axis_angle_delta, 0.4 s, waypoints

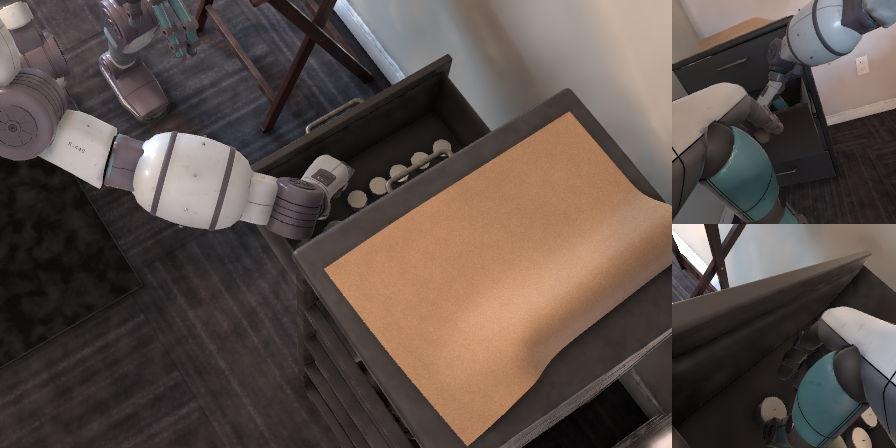R 674 194 478, -4 -2 -100, -36 93 0, 50, tips 22 23 153, 30 93 155, 6 93 155. L 308 89 644, 36 -16 -92, -92 -23 -31, 119, tips 22 14 152, 30 -130 154, 6 -130 154. Camera 1289 -234 2190, -30 23 -93, 55 83 3

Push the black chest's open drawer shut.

right position: -0.1 0.0 6.3; rotation: 0.03 1.00 0.04 0.2; thumb: 0.0 0.0 0.0; index: 0.0 0.0 0.0; middle: 0.0 0.0 0.0
left position: 0.0 0.0 0.0
